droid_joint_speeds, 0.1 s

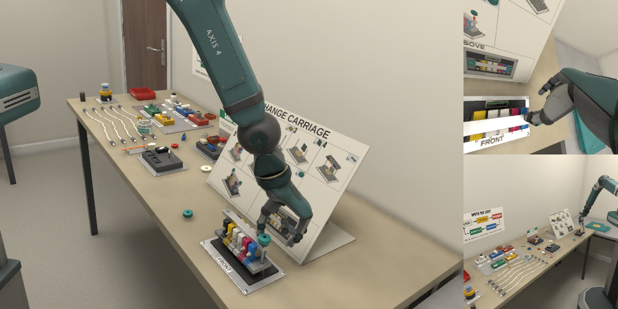R joints 87 63 88 5 0, 110 -583 95, -1 23 -97, 6 -97 -23, 34, tips 18 11 125, 15 76 125, 6 44 74. Torso joints 836. Base. Camera -479 -528 541, 90 8 -42, 12 -99 7

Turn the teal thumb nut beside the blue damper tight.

[0.06, 0.04, -0.08, -0.03, 0.05, 0.72, 0.000, 0.000, 0.000, 0.000, 0.000, 0.000, 0.000, 0.000, 0.000, 0.000, 0.000, 0.000, 0.00]
